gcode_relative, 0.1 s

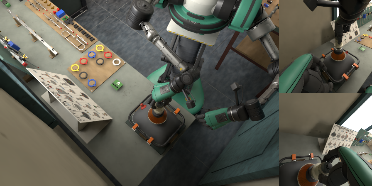R 555 12 272, 2 0 -100, 54 -84 1, 28, tips 15 25 124, 23 68 125, 6 68 126, -10 43 56, -22 42 51. L 512 198 266, -30 -37 -88, -78 62 1, 21, tips 15 -21 125, 15 -72 125, 6 -43 74, -10 -40 66, -21 -39 60. Base. Camera 932 95 1152, -40 -19 -90, -42 91 0

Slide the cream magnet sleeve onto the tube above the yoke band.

T1 G91 G1 X-0.7 Y-0.4 Z-1.2 A0.0 B0.0 C0.0 S12.9
